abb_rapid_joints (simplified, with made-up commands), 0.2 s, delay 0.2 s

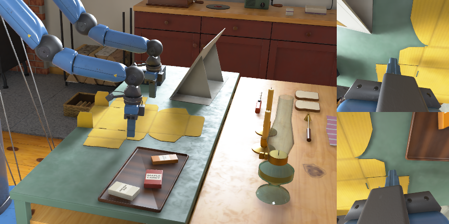R joints -3 33 48 -4 -83 -4, 609 -199 41, -3 -7 -100, 14 -99 6, 0. L joints -3 33 49 -4 -84 -4, 608 205 43, -3 7 -100, -14 -99 -7, 0. Torso joints 768. Base. Camera 999 -1733 819, -15 91 -40, 98 17 3
T_ROB_R: MoveAbsJ [-3.5,33.3,47.8,-3.8,-83.4,-4.1], v10, fine, tool0;
T_ROB_R: g_MoveTo 0.0;
T_ROB_L: MoveAbsJ [-2.8,32.8,49.1,-4.1,-84.1,-4.5], v10, fine, tool0;
T_ROB_L: g_MoveTo 0.0;
Set_torso [767.6];
Set_base [0.0,0.0,0.0];

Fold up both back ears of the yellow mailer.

T_ROB_R: MoveAbsJ [-4.2,38.1,33.1,-3.9,-73.5,-3.2], v300, fine, tool0;
T_ROB_L: MoveAbsJ [-3.2,36.3,36.7,-4.2,-75.3,-3.0], v300, fine, tool0;
Set_base [0.1,-0.1,0.0];
